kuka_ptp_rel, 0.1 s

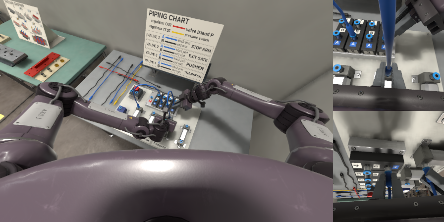R joints 52 40 -78 83 -46 4 39, 503 -53 918, 9 63 -77, -99 15 1, 11. L joints 67 26 -125 109 7 -61 -81, 419 -22 914, 65 -29 -70, -40 -92 1, 11. Torso joints 873. Base. Head 0 62. Camera 121 -1 1564, 47 0 -88, 0 -100 0

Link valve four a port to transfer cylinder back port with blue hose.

R: PTP_REL {A1 0.07, A2 -0.06, A3 -0.02, A4 -0.06, A5 -0.12, A6 -0.01, A7 0.07}
R: GRIP(24.0)
L: PTP_REL {A1 0.14, A2 -0.17, A3 -0.35, A4 -0.03, A5 0.47, A6 -0.12, A7 -0.15}
L: GRIP(24.4)
